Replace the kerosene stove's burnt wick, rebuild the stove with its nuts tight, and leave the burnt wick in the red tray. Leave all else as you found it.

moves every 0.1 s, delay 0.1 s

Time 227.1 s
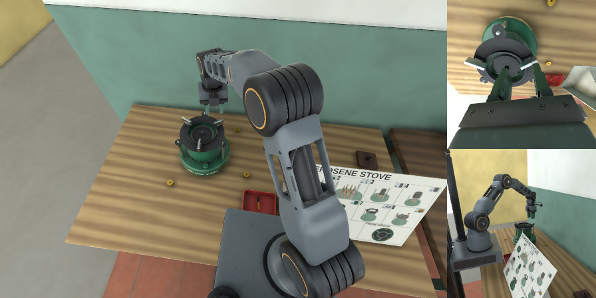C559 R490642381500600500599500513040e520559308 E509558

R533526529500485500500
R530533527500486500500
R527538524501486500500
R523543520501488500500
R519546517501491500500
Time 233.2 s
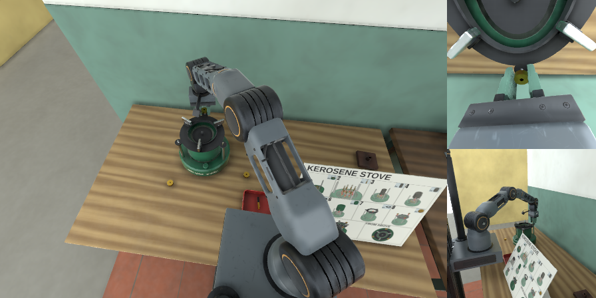C559 R477658391500600500400500494023e512581320 E509558

hold
R500502499
hold
hold
R500502499499517500500
R500502499499535500500
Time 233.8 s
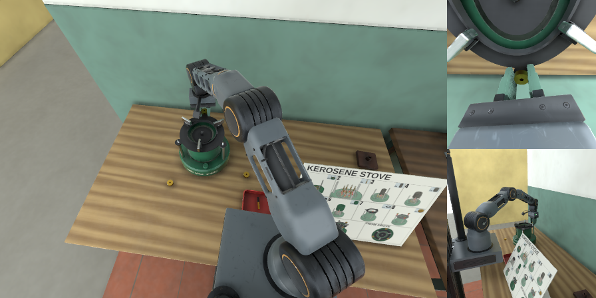C559 R477659392500600500400500504023e512581320 E509558

R500502499500547500500
R500502500500555500500
R500502499500558500500
R501502499500559500500
R501502499500559500500
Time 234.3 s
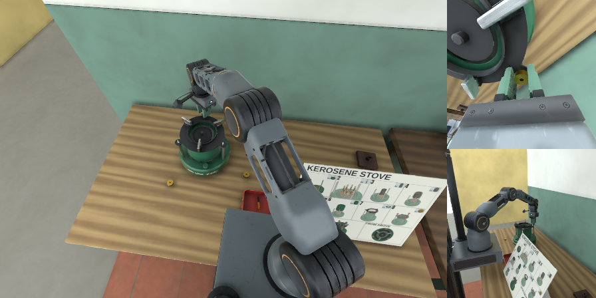C559 R477659392500600500441500581023e512581320 E509558

R501502499500559500500
R501502499500559499500
R501502499500559499500
R501502499500559499500
R501502498500559499500
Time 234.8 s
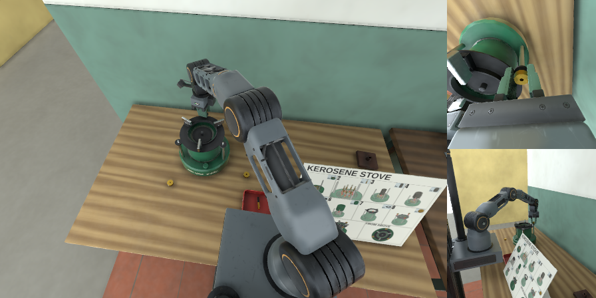C559 R477659392500600500556500583023e512581320 E509558

R501502498500559499500
R501502498500559499500
R500502498500559499500
R500502498500559499500
R500502498500559499500
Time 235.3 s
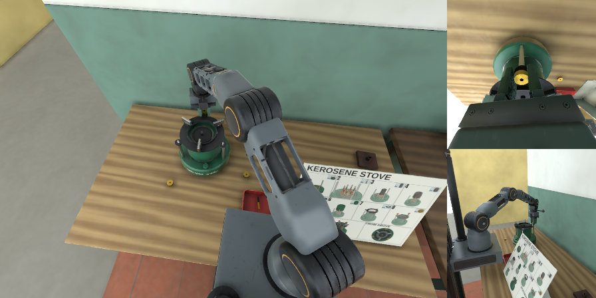C559 R477659392499600500600501498023e512581320 E509558

R500502498500559499500
R500502498500559499500
R500502498500559499500
R500502498500559499500
R500502499500559499500
